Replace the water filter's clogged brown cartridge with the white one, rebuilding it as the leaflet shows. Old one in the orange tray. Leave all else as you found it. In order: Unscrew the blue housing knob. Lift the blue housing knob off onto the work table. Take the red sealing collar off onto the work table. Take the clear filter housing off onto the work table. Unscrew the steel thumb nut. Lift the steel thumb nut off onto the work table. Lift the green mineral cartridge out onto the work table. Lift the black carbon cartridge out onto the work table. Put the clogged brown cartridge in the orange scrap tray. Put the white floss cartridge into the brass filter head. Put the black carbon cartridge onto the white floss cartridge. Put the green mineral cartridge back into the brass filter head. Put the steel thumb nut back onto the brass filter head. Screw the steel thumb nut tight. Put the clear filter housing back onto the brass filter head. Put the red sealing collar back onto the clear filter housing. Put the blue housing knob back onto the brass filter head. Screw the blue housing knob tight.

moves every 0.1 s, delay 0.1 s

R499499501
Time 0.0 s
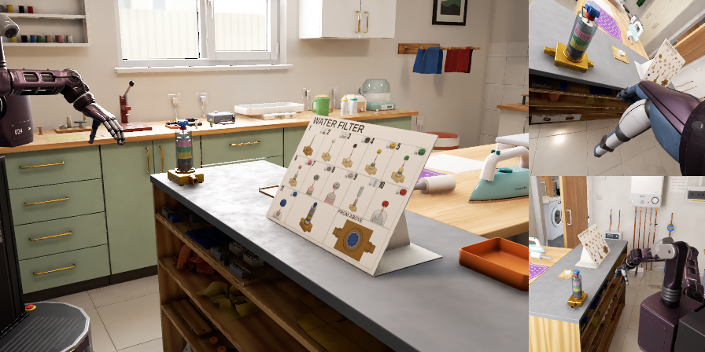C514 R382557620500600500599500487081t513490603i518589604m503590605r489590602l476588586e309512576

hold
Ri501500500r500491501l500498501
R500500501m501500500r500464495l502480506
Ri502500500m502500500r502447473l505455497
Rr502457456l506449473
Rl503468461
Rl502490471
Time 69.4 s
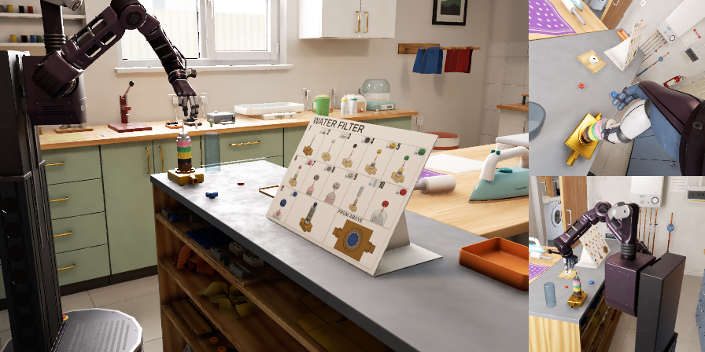C514 R438542666500600501550501413044t513511605i520568605m505568605r492534555l483533550e400461636

R492494488500519500500e493493504
R492496489500518500500e496496502
R493500490500518500500e498499503
R494514493499516501500e505506507
R496526496500513501500e511514509
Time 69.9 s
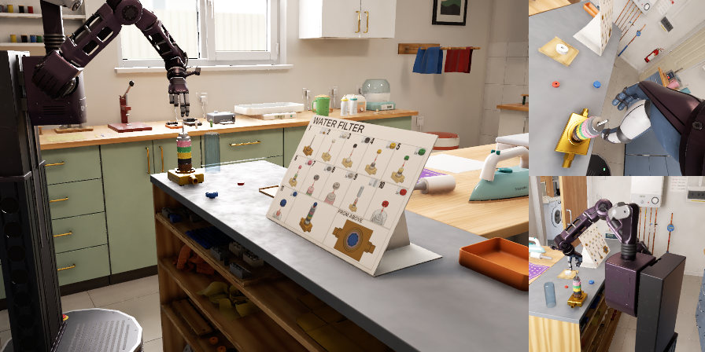C514 R434541660501600501519500402044t513511605i520568605m505568605r492534555l483533550e398460639

R498531499500508500500
R499526501
R499514501
hold
hold
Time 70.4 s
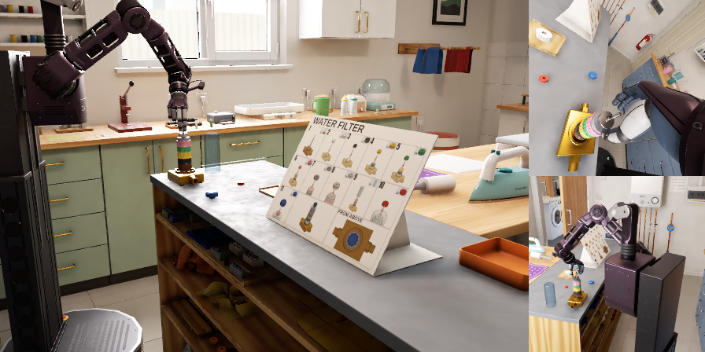C514 R434553659500600500509500400044t513511605i520568605m505568605r492534555l483533550e402465641

hold
R499506501
R498511501t500506500i500494500m500494500
R498513501499500500500t500512500i500488500m500488500
R499511500t500512500i500488500m500488500
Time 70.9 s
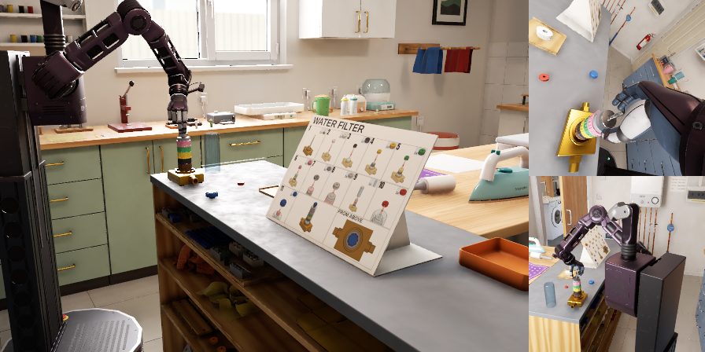C514 R434556659500600500510500400038t513514605i520564605m505564606r492534555l483533550e404467642

R499507500t500503499i500498499m500498499
Rt501510498i499496499m500496498r500500499l500500499
Rt502519494i499492497m500493496r500500497l500500498
Rt502523492i499489497m500490496
Rt502522493m500491497l500500498
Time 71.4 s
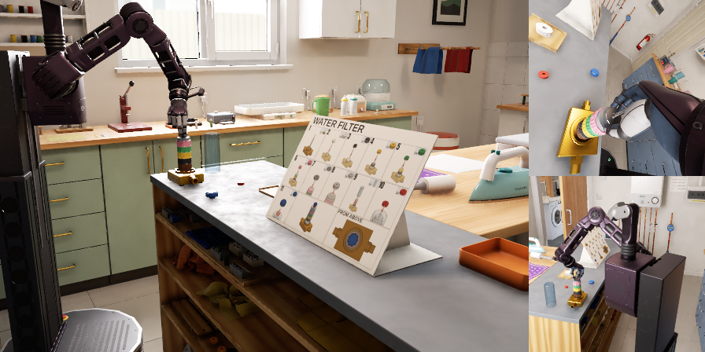C514 R433558659500600500509500400024t513521604i520558605m505557604r492534554l482533549e404468643

R500499500t502522493i499489497m500490497r500500498l500500498
R500499500500499500500r500500498
R500499501500494500500r500500498l500500498
R500500501500488500500t502523492r500500498
R500500500500480500500
R500499500500472500500r500501498l500501498e500495485
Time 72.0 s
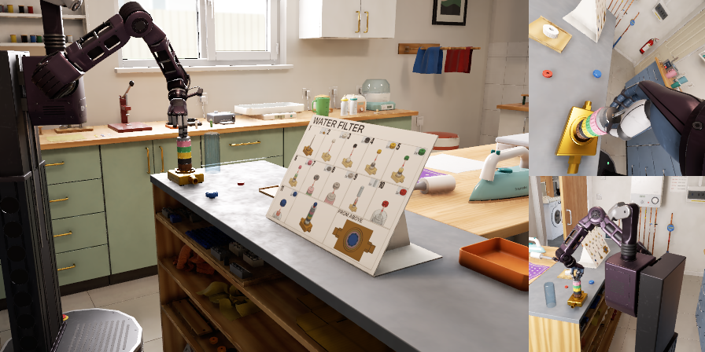C514 R433558659500600500520500402023t512521604i520557605m505556605r492533550l482533545e404467642

R500500500500461500500e504500469
R500500500500452500500e507505456
R500499500501447500500
R500500501501446501500i498489497r499501499l500501499e501505450
R499500502500445501500e503521436
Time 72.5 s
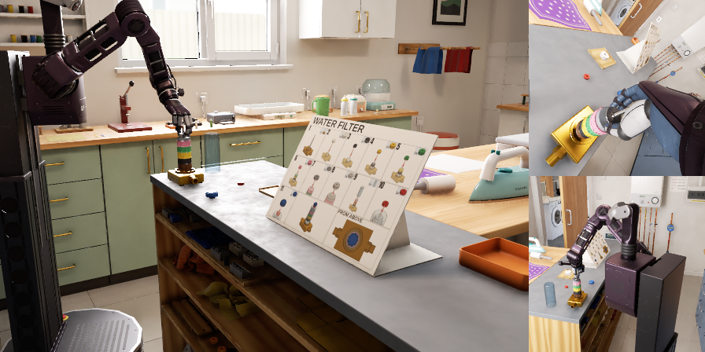C514 R434558659500600500583500444023t512521604i520557605m505556605r492534548l482534544e405468622

R499500502500445500500e502537423
R499500501501446500500e496547422
R499500501501446500500e488550428
R499500501501446500500e483546441
R498500501500446500500t504522493r500501499
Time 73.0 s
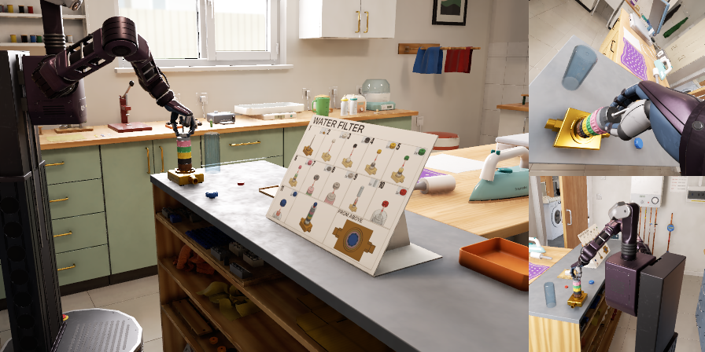C514 R434558659499600500593501536023t512522604i520558605m505557605r491535547l482535543e402489587

R498500501500452500500
R498500501500459500500e493501491
R498500501500462500500e498513492
R498500501500461501500
R498500501501460501500
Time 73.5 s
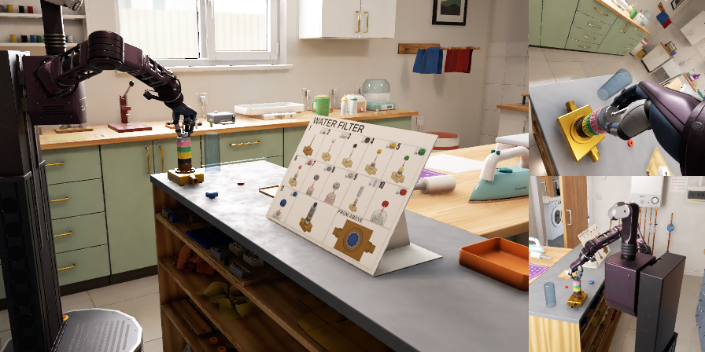C514 R434558659500600499541501591023t513522604i520558605m505557605r491536547l482535543e399495581

R498500501500457501500
R498500501500452501500
R497500501500447500500
R497500501500445500500
R497500501500449500500e521502535
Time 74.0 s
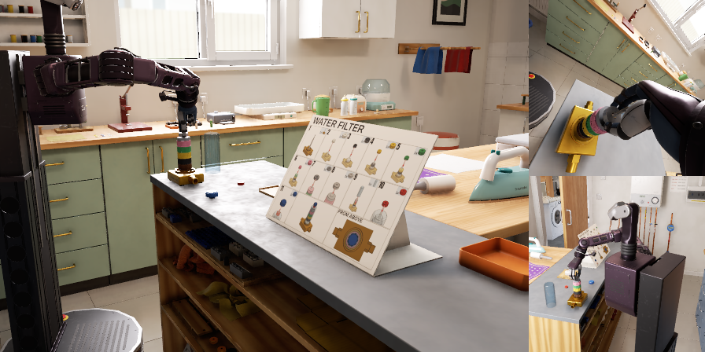C514 R434558659500600500461500592023t513522604i520558605m505557605r491536547l482535543e407505589

R497500500500459501500e517490534
R497499500499471500500t501512497i499493498m500494498e511484527
R497499500499485500500t500501500i500499500m500499500
R498500500499495499500t500499500i500502500m500502500e502493507
R498500499t501497500i500505500m500504500
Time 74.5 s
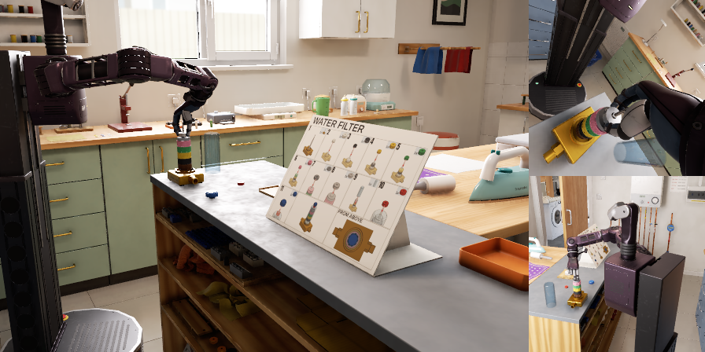C514 R434558660499600501419499559026t512520605i520558605m505557605r491536547l482535543e412501600

Rt501493500i500508500m500508500r500500501l500500501
Rt501493500i500506500m500508500r500499503l501498502
Rt500496500i500502500m500504500l500498505
Rr500499505l501498503
R499499501500501500500m500499500l500499504
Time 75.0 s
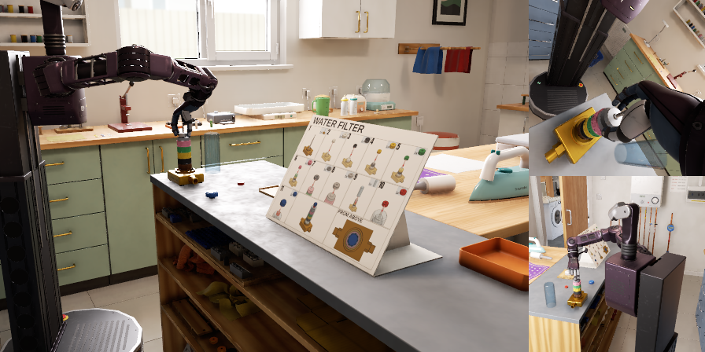C514 R434558659500600500419500559040t513513604i520566605m505566605r492535550l482533546e412500600

R499499501500511500500r500500503
R499499501500524500500l500500502
R499500501499538500500r500500502e485493473
R499500500499549500500l501500501
R498499500500554499500
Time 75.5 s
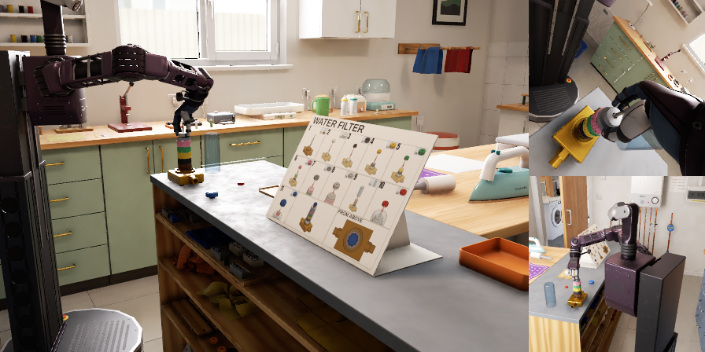C514 R434558659499600499449501586040t513513604i520565605m505565605r492535554l482533549e407498590

R498499501500555499500r500499501
R499499502501547500500
R499499503501537500500
R500499502500531500500
R499499501500529500500e494466513
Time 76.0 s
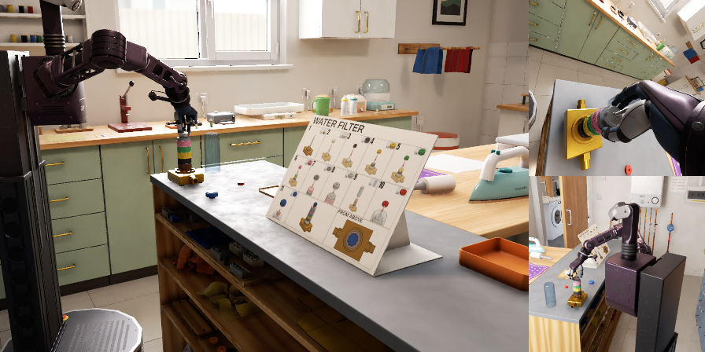C514 R434558659500600499527501596040t513513604i520565605m505565605r492534555l482532550e399485585

R498499501500528500500e496479509
R498500501500528500500e499501498
R500500501500528500500
R501499500500530500500
R500499501500539500500
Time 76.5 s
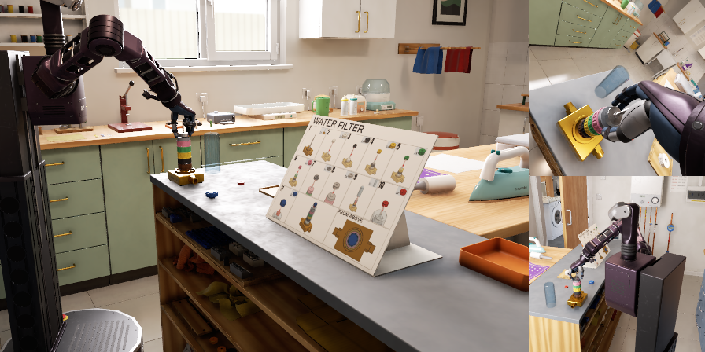C514 R433558659499600499569501572040t513513604i520565605m505565605r492534555l482532550e399484586

R500499502500550499500
R500499503500556499500
R500499503500556499500e521488547
R499500502500556500500e514469563
R499500501499557500500t500506500i500495500m500494500e505458574
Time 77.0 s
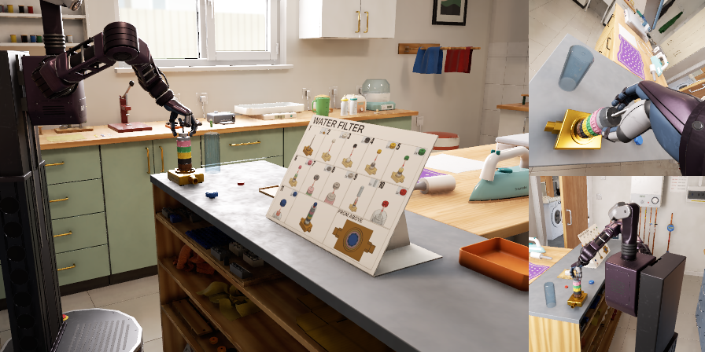C514 R434558659500600501600500492040t513513604i520565605m505565605r492534555l482532550e408480605

R499500500498557500500t500502500i500498500m500498500e496460577
R499499500499556500500t500507499i500497500m500497499r500500499l500501499e495475564
R499498500500547500500t500504500i500496500m500495500r500501500l500501500
R499499500500536500500m500496500r500500501e500500526
R500500500500519500500t500498500i500496500m500496500r500500501l500500501
